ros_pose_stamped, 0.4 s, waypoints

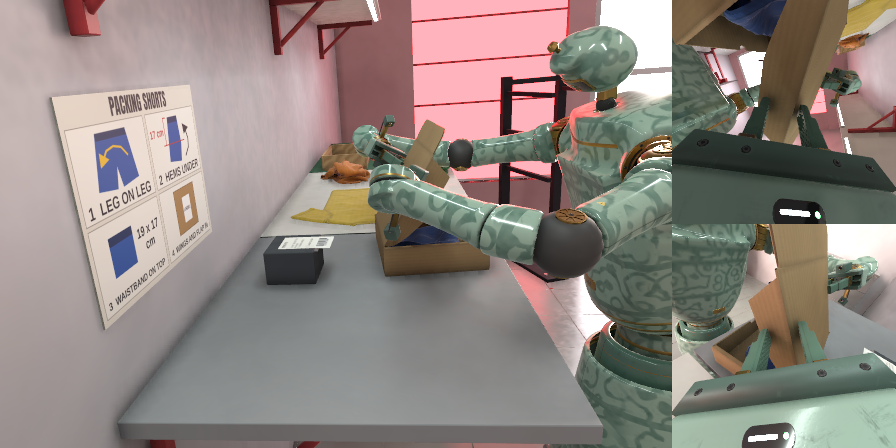R 568 -161 187, -49 84 -23, 71 54 45, 39. L 545 80 187, -29 -93 -23, 82 -36 45, 39. Base. Camera 603 1116 435, 11 -95 -29, -99 -10 -7
right_pose: {position: {x: 0.5681, y: -0.1611, z: 0.1874}, orientation: {x: -0.216, y: -0.753, z: -0.430, w: 0.449}}
right_gripper: {position: 0.0393}
left_pose: {position: {x: 0.5447, y: 0.0805, z: 0.1873}, orientation: {x: 0.723, y: 0.301, z: -0.399, w: 0.476}}
left_gripper: {position: 0.0391}
base: {forward: 0.0000, left: 0.0000, turn_left: 0.000}

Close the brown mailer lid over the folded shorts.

right_pose: {position: {x: 0.5608, y: -0.1613, z: 0.1820}, orientation: {x: -0.203, y: -0.764, z: -0.442, w: 0.425}}
right_gripper: {position: 0.0389}
left_pose: {position: {x: 0.5373, y: 0.0792, z: 0.1819}, orientation: {x: 0.736, y: 0.287, z: -0.377, w: 0.484}}
left_gripper: {position: 0.0388}
base: {forward: -0.0001, left: -0.0001, turn_left: 0.000}
